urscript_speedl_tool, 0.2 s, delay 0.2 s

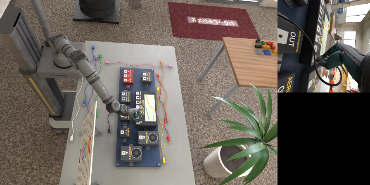R 113 1092 460, 43 77 -47, 75 -2 66, 1, tips 12 31 104, 13 51 105, 6 38 53. Base. Camera 1184, 9 85 52, 99 -11 0

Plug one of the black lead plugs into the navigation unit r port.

speedl(in_tool([0.019, -0.008, 0.023, 0.00, 0.00, 0.00]), a=5)
rq_move(255)
set_thumb([0.000, 0.000, 0.000])
set_index([0.000, 0.000, 0.000])
set_middle([0.000, 0.000, 0.000])
set_base([0.000, 0.000, 0.00])
